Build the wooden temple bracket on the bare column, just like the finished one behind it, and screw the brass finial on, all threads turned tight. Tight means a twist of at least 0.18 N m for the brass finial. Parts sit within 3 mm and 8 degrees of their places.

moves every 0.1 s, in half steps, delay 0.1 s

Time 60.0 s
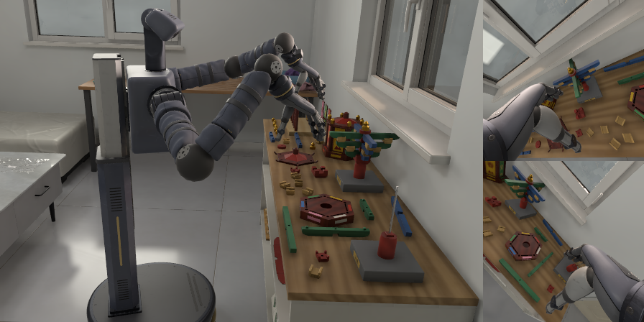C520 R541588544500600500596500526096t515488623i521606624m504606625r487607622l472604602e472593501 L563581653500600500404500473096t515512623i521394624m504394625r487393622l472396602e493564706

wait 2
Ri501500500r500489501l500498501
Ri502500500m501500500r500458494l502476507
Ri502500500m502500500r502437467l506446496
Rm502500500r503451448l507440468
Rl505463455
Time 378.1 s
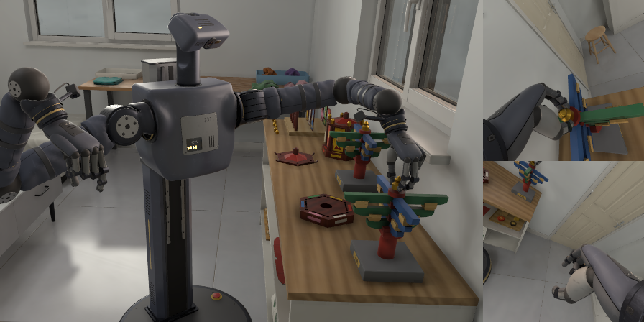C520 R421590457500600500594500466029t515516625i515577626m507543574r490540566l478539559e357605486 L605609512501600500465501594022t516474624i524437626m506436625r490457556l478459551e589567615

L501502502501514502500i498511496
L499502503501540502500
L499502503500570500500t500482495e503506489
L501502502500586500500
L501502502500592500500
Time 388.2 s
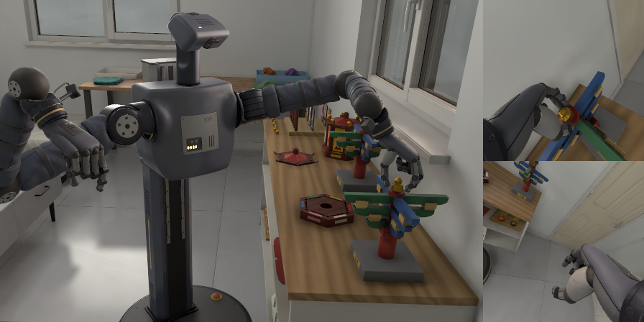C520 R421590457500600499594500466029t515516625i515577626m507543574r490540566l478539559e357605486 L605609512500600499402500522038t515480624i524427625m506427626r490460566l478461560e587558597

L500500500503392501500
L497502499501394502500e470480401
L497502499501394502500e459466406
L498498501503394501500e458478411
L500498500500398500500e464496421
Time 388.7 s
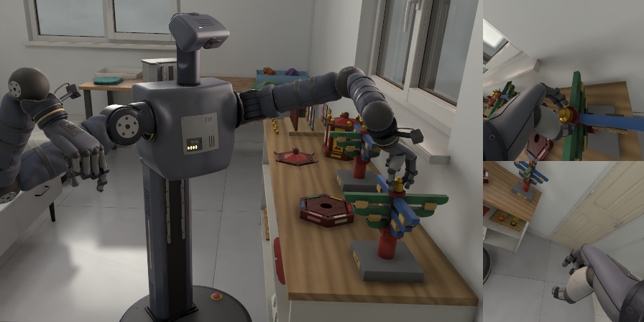C520 R421590457500600500594500466029t515516625i515577626m507543574r490540566l478539559e357605486 L605609512500600500429500430038t515480624i524427625m506427626r490460566l478461560e579552572

L500500500500430500500
L500500500
L498502501500496500500
hold
L500500500
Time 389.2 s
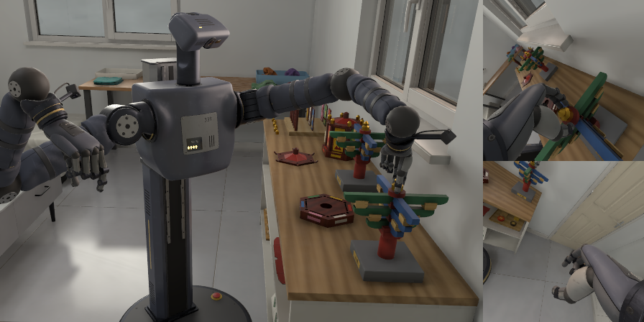C520 R421590457500600500594500466029t515516625i515577626m507543574r490540566l478539559e357605486 L604609512500600500463500407038t515480624i524427625m506427626r490460566l478461560e576553565

Lt500497500i500502500m500503500
L503500501500502500500t500495500i500505500m500505500
Lt500495500m500506500
L501498502500504500500t500496500i500505500m500506500
Lt500496500i500505500m500506500
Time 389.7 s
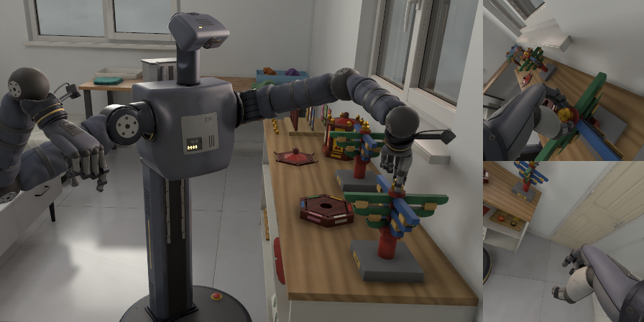C520 R421590457500600500594500466029t515516625i515577626m507543574r490540566l478539559e357605486 L605609512500600500462500407028t515475624i524432625m506433626r490460566l478461560e576553566

L500500500500504500500t499500500i500505500m500501500
L500500500500506500500i500505500m500500499
Lt500497500i499501500m500503499
L500500500500506500500t501489498i499503499m500507498r500500499l501500499
L499500498500540500500t501484496i499505498m500509497r500500497l501500497
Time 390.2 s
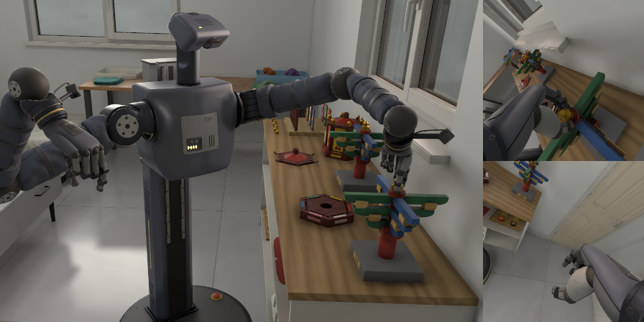C520 R421590457500600500594500466029t515516625i515577626m507543574r490540566l478539559e357605486 L605609513500600500458500409024t515475625i524436626m506434626r490460566l478461560e577553567

L500500500500582500500i499506498e515474556
L501500502500602500500i499507498r500500497l501500497
L501500502500606500500r500500497
L500500500500608500500t500484495i499507498m499509497r500500497l500500498e525494595
L500500500500608500500t500482495i499508498r500500497l500500498
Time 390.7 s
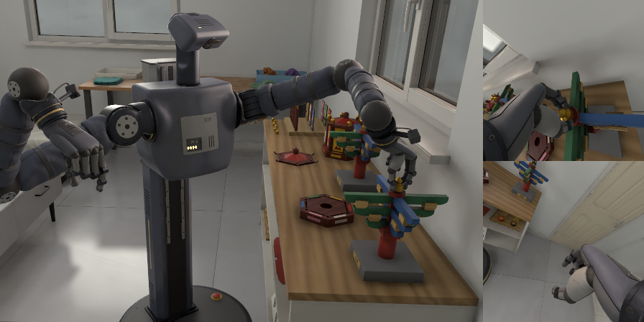C520 R420590457500600500594500466029t515516625i515577626m507543574r490540566l478539559e357605486 L605609512500600500405500468022t516473625i524437625m506435625r490460561l479461556e582549587

L501500502500606500500t500481494m500510496r500500497l500500498
L501500502501606502500l500499498e519530596
L501500502499604503500i498508497r500499498l500499498
L501500502498600501500
L501500502498594501500e505534555
